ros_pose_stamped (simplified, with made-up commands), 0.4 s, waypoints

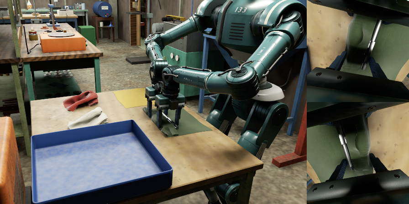R 404 -62 17, 3 -1 -100, 100 1 3, 69. L 406 46 18, 4 0 -100, -100 1 -4, 68. Base. Camera 873 958 518, -37 -85 -37, -92 40 2
right_pose: {position: {x: 0.4038, y: -0.0617, z: 0.0172}, orientation: {x: 0.703, y: 0.711, z: 0.007, w: 0.012}}
right_gripper: {position: 0.0685}
left_pose: {position: {x: 0.4065, y: 0.0456, z: 0.0181}, orientation: {x: -0.702, y: 0.712, z: -0.015, w: 0.013}}
left_gripper: {position: 0.0683}
base: {forward: 0.0000, left: 0.0000, turn_left: 0.000}

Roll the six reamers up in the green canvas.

right_pose: {position: {x: 0.4044, y: -0.0616, z: 0.0162}, orientation: {x: 0.703, y: 0.711, z: 0.007, w: 0.012}}
right_gripper: {position: 0.0435}
left_pose: {position: {x: 0.4079, y: 0.0456, z: 0.0160}, orientation: {x: -0.705, y: 0.709, z: -0.015, w: 0.013}}
left_gripper: {position: 0.0443}
base: {forward: -0.0002, left: 0.0001, turn_left: 0.000}
